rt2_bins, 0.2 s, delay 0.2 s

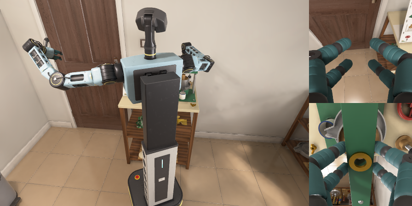R 494 -463 242, 1 0 -100, 90 -43 1, 31, tips 19 -24 130, 19 23 130, -19 23 130, -19 -24 131. L 551 534 476, 70 -44 -56, -53 -85 0, 25, tips 19 20 131, 19 -21 131, -19 -21 131, -19 20 131. Base. Camera -848 289 907, 78 -27 -56, -33 -94 0

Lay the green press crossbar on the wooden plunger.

0 128 128 124 128 128 128 217 128 128 128 128 128 128 128 128 128 128 128 128 128 128 128 128 128 128 199 128 128 128 128 128 128 128 128 128 128 128 128 128 128 128
